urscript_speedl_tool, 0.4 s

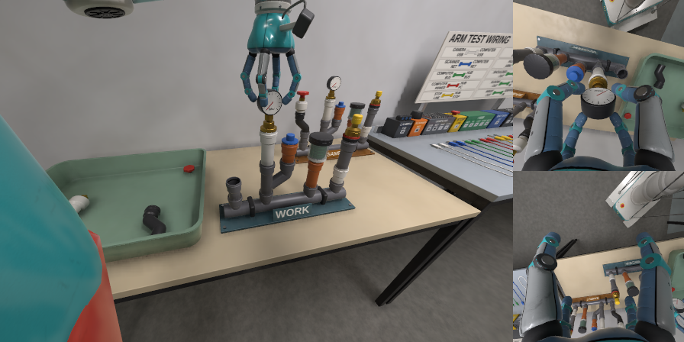R 352 -60 144, 0 100 0, -73 0 68, 126, tips 0 -73 123, 72 0 123, 0 72 123, -72 0 123. L 26 66 381, 0 100 0, -34 0 -94, 53, tips 0 33 123, 34 0 123, 0 -34 123, -34 0 123. Base. Head 43 33. Camera 399, 0 55 84, 100 0 0

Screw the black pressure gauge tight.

speedl(in_tool([0.000, 0.000, 0.000, 0.00, 0.00, 0.00]), a=5) # right
rq_move(0) # right
set_thumb([0.000, 0.000, 0.000]) # right
set_index([0.000, 0.000, 0.000]) # right
set_middle([0.000, 0.000, 0.000]) # right
set_ring([0.000, 0.000, 0.000]) # right
speedl(in_tool([0.000, 0.000, 0.000, 0.00, 0.00, 0.00]), a=5) # left
rq_move(182) # left
set_thumb([0.000, -0.011, 0.000]) # left
set_index([-0.012, 0.000, 0.000]) # left
set_middle([0.000, 0.009, 0.000]) # left
set_ring([0.010, 0.000, 0.000]) # left
set_base([0.000, 0.000, 0.000])
set_head([0.00, 0.00])
